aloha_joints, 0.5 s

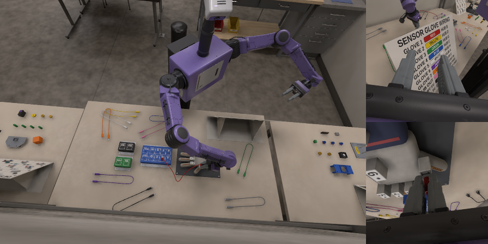R joints 91 35 58 83 59 111 -36, 466 -286 879, -36 -39 -85, 73 -68 0, 10. L joints 122 57 25 68 54 -120 102, 499 343 1121, -15 -96 -24, -99 15 0, 38. Torso joints 822. Base. Camera 553 -604 1960, -33 34 -88, 63 77 6
[2.129, 1.001, 0.437, 1.190, 0.941, -2.097, 1.781, 0.40, 1.594, 0.612, 1.004, 1.456, 1.029, 1.934, -0.633, 0.11, 0.822, 0.000, 0.000, 0.000]

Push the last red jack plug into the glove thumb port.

[2.127, 1.000, 0.437, 1.189, 0.941, -2.097, 1.780, 0.40, 1.598, 0.612, 1.005, 1.456, 1.030, 1.936, -0.635, 0.27, 0.822, 0.000, 0.000, 0.000]
